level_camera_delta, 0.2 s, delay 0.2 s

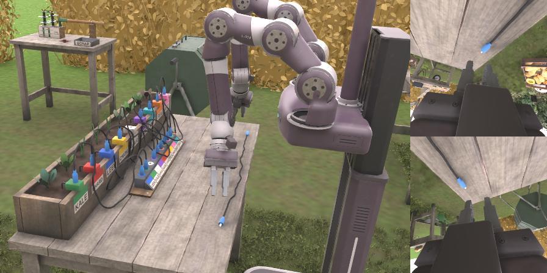R 179 602 1695, 9 86 51, -93 -10 34, 23. L 73 628 1065, -2 82 -57, 100 6 6, 23. Base. Camera 716, 2 39 92, 100 -5 0

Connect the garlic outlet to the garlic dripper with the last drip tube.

R540553517508485482500 L513531478486526494500 B500500500
